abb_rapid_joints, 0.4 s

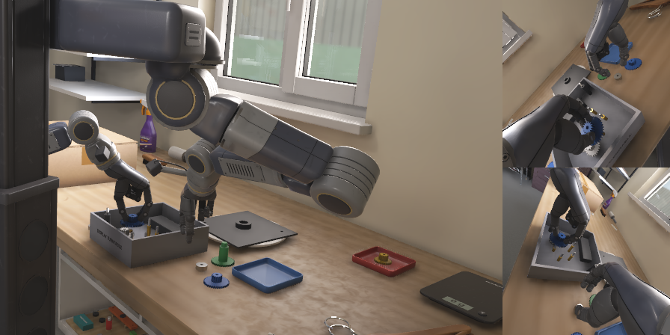R joints 78 67 -127 136 20 -57 48, 315 -134 91, 1 1 -100, 87 49 1, 32, tips 15 23 125, 24 70 125, 6 71 126, -10 40 66, -21 39 59. L joints 61 29 -101 123 27 -77 7, 345 28 90, 0 0 -100, -67 74 0, 15, tips 15 -34 124, 23 -67 125, 6 -61 125, -10 -43 56, -22 -42 51. Torso joints 551. Base. Camera -739 -601 523, 93 29 -23, 32 -94 9
T_ROB_R: MoveAbsJ [78.1,66.5,-127.2,136.1,20.2,-56.5,48.0], vmax, fine, tool0;
T_ROB_R: g_MoveTo 32.2;
T_ROB_R: Set_thumb [15.2,23.2,124.6];
T_ROB_R: Set_index [23.5,70.1,125.4];
T_ROB_R: Set_middle [6.3,70.7,125.6];
T_ROB_R: Set_ring [-10.1,39.9,66.4];
T_ROB_R: Set_little [-21.2,39.4,59.4];
T_ROB_L: MoveAbsJ [60.6,29.4,-100.8,123.2,27.2,-77.0,7.1], vmax, fine, tool0;
T_ROB_L: g_MoveTo 14.8;
T_ROB_L: Set_thumb [15.5,-34.3,124.1];
T_ROB_L: Set_index [23.2,-67.2,124.7];
T_ROB_L: Set_middle [6.3,-61.0,125.0];
T_ROB_L: Set_ring [-9.8,-42.6,56.3];
T_ROB_L: Set_little [-21.7,-41.7,51.1];
Set_torso [551.5];
Set_base [0.0,0.0,0.0];

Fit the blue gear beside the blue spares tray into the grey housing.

T_ROB_R: MoveAbsJ [96.9,79.2,-138.5,132.7,20.1,-33.3,40.3], vmax, fine, tool0;
T_ROB_R: g_MoveTo 32.6;
T_ROB_R: Set_thumb [15.1,23.3,124.6];
T_ROB_R: Set_index [23.6,70.2,125.3];
T_ROB_R: Set_middle [6.3,70.8,125.7];
T_ROB_R: Set_ring [-10.2,39.8,66.5];
T_ROB_R: Set_little [-21.5,39.4,58.7];
T_ROB_L: MoveAbsJ [63.5,28.8,-105.3,121.2,25.4,-73.3,6.9], vmax, fine, tool0;
T_ROB_L: g_MoveTo 0.2;
T_ROB_L: Set_thumb [15.0,-40.2,123.1];
T_ROB_L: Set_index [23.2,-67.5,124.7];
T_ROB_L: Set_middle [6.2,-53.1,122.1];
T_ROB_L: Set_ring [-10.0,-42.1,55.9];
T_ROB_L: Set_little [-21.2,-41.5,51.3];
Set_base [0.2,-0.1,0.0];
